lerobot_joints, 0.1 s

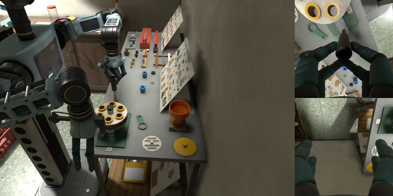R joints -15 106 30 106 -71 99 114, 404 -401 1147, 0 0 -100, 0 100 0, 112, tips 19 -66 131, 19 66 131, -19 66 131, -19 -66 131. L joints 100 25 -85 108 -79 96 -126, 391 28 1092, 1 0 -100, -87 50 0, 17, tips 19 16 131, 19 -17 131, -19 -7 128, -19 6 128. Torso joints 740. Base. Camera 588 -749 1631, -5 77 -64, 100 6 0
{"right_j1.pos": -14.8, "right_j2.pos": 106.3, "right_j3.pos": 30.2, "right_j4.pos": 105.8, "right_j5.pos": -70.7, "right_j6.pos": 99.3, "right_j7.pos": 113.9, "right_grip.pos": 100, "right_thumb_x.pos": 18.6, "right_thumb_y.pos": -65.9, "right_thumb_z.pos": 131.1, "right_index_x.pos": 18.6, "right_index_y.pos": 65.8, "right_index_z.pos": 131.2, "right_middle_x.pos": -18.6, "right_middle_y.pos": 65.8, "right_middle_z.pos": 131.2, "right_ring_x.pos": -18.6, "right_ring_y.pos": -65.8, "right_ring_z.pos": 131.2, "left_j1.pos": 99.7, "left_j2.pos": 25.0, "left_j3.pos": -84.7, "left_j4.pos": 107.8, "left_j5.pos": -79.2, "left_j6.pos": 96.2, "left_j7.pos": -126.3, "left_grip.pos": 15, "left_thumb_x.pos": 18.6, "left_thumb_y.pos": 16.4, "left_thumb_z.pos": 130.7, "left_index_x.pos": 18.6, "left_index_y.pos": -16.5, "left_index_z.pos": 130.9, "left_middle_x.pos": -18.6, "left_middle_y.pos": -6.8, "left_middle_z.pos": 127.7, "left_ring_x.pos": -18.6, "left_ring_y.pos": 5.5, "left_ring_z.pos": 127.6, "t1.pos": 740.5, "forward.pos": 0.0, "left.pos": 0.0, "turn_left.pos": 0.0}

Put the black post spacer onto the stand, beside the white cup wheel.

{"right_j1.pos": -14.8, "right_j2.pos": 106.3, "right_j3.pos": 30.3, "right_j4.pos": 105.8, "right_j5.pos": -70.6, "right_j6.pos": 99.3, "right_j7.pos": 113.9, "right_grip.pos": 100, "right_thumb_x.pos": 18.6, "right_thumb_y.pos": -65.8, "right_thumb_z.pos": 131.2, "right_index_x.pos": 18.6, "right_index_y.pos": 65.7, "right_index_z.pos": 131.2, "right_middle_x.pos": -18.6, "right_middle_y.pos": 65.7, "right_middle_z.pos": 131.2, "right_ring_x.pos": -18.6, "right_ring_y.pos": -65.7, "right_ring_z.pos": 131.2, "left_j1.pos": 99.1, "left_j2.pos": 25.4, "left_j3.pos": -86.9, "left_j4.pos": 108.7, "left_j5.pos": -80.4, "left_j6.pos": 93.9, "left_j7.pos": -126.3, "left_grip.pos": 2, "left_thumb_x.pos": 18.6, "left_thumb_y.pos": 5.7, "left_thumb_z.pos": 127.0, "left_index_x.pos": 18.6, "left_index_y.pos": 1.2, "left_index_z.pos": 123.9, "left_middle_x.pos": -18.6, "left_middle_y.pos": -1.0, "left_middle_z.pos": 125.2, "left_ring_x.pos": -18.6, "left_ring_y.pos": -0.1, "left_ring_z.pos": 125.1, "t1.pos": 740.1, "forward.pos": 0.0, "left.pos": 0.0, "turn_left.pos": 0.0}
